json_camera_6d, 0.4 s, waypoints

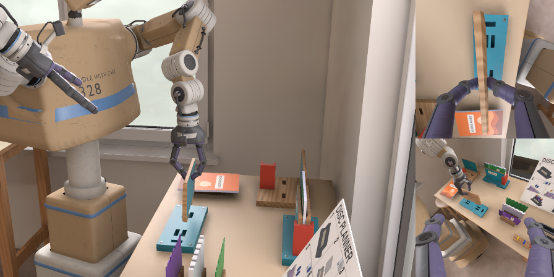R -256 -92 1034, 62 50 60, 41 44 -80, 126, tips 0 -74 146, 0 74 147. L -53 101 1393, 0 95 31, -100 -3 9, 4, tips 0 9 145, 0 -12 146. Base. Camera 1500, 0 -95 -31
{"right": {"position": [-0.256, -0.092, 1.034], "rotation": [0.668, -0.741, -0.071, 0.408, 0.445, -0.797], "gripper": 0.126, "thumb": [0.000, -0.074, 0.146], "index": [0.000, 0.074, 0.147]}, "left": {"position": [-0.053, 0.101, 1.393], "rotation": [-0.091, 0.310, -0.946, -0.996, -0.029, 0.086], "gripper": 0.004, "thumb": [0.000, 0.009, 0.145], "index": [0.000, -0.012, 0.146]}, "base": [0.000, 0.000, 0.000]}

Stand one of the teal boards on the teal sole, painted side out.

{"right": {"position": [-0.256, -0.093, 1.034], "rotation": [0.668, -0.741, -0.070, 0.409, 0.444, -0.797], "gripper": 0.126, "thumb": [0.000, -0.074, 0.146], "index": [0.000, 0.074, 0.147]}, "left": {"position": [-0.059, 0.129, 1.398], "rotation": [-0.150, 0.310, -0.939, -0.989, -0.048, 0.142], "gripper": 0.000, "thumb": [0.000, -0.013, 0.133], "index": [0.000, 0.020, 0.126]}, "base": [0.000, 0.000, 0.000]}
